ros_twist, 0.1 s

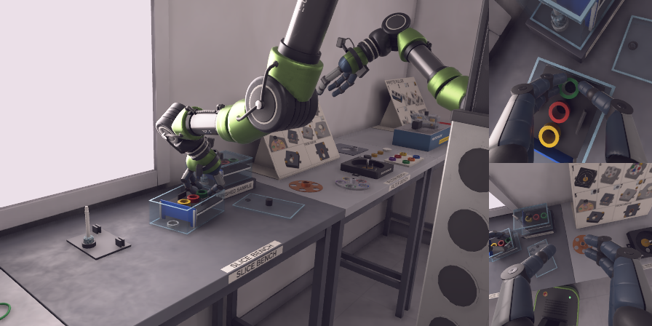R 501 -160 331, 67 12 -74, 17 -99 0, 43, tips 0 -31 146, 12 29 147, -12 29 147. L 574 198 62, 46 -24 -86, -68 -72 -16, 21, tips 0 20 145, 12 -14 145, -12 -23 147. Camera -434 728 478, 80 -53 -28, -54 -84 4

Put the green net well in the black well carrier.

right_twist: {linear: {x: 0.000, y: 0.000, z: 0.000}, angular: {x: 0.00, y: 0.00, z: 0.00}}
right_gripper: {position: 0.043}
right_thumb: {thumb_x: 0.000, thumb_y: 0.000, thumb_z: 0.000}
right_index: {index_x: 0.000, index_y: 0.000, index_z: 0.000}
right_middle: {middle_x: 0.000, middle_y: 0.000, middle_z: 0.000}
left_twist: {linear: {x: 0.003, y: -0.003, z: 0.005}, angular: {x: 0.00, y: 0.00, z: 0.00}}
left_gripper: {position: 0.007}
left_thumb: {thumb_x: 0.000, thumb_y: 0.030, thumb_z: 0.005}
left_index: {index_x: 0.000, index_y: 0.000, index_z: 0.000}
left_middle: {middle_x: 0.000, middle_y: -0.055, middle_z: 0.015}
